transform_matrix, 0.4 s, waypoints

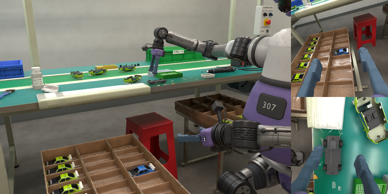R 296 -675 826, 22 -5 -97, -21 -98 1, 67. L 501 -14 731, 9 -93 -35, -100 -9 0, 78. Camera 963 601 1074, -42 -87 -27, -90 44 -2
right matrix: 0.953 -0.211 0.216 0.296 -0.204 -0.978 -0.052 -0.675 0.222 0.005 -0.975 0.826; gripper: 0.067
left matrix: 0.032 -0.996 0.086 0.501 -0.350 -0.092 -0.932 -0.014 0.936 0.000 -0.351 0.731; gripper: 0.078

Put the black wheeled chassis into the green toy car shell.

right matrix: 1.000 0.019 0.005 0.279 0.019 -1.000 0.000 -0.660 0.005 0.000 -1.000 0.816
left matrix: 0.033 -0.996 0.085 0.501 -0.348 -0.091 -0.933 -0.014 0.937 0.001 -0.350 0.730
